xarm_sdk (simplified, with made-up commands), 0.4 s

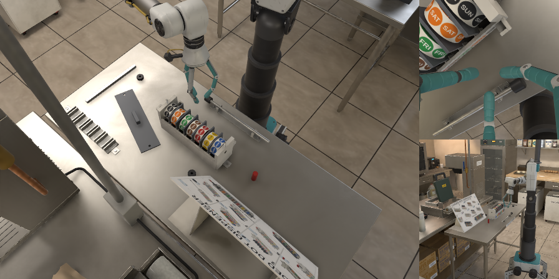R 277 -122 102, 16 16 -98, -97 -14 -18, 32, tips 0 -22 199, 20 11 200, -19 11 199. Base. Camera 842 220 998, -43 -23 -88, -49 87 1
arm.set_servo_cartesian([276.6, -122.1, 101.8, -169.6, 7.5, -80.3])
arm.set_gripper_position(156)
arm.move_thumb(0.0, -22.4, 199.2)
arm.move_index(19.9, 11.3, 199.6)
arm.move_middle(-18.9, 11.0, 199.0)
base.move(0.0, 0.0, 0.0)

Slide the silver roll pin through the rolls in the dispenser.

arm.set_servo_cartesian([238.7, -33.8, 71.6, -179.2, 0.4, -100.0])
arm.move_index(20.0, 11.2, 199.4)
arm.move_middle(-19.1, 11.2, 199.1)
base.move(0.2, 0.1, 0.0)
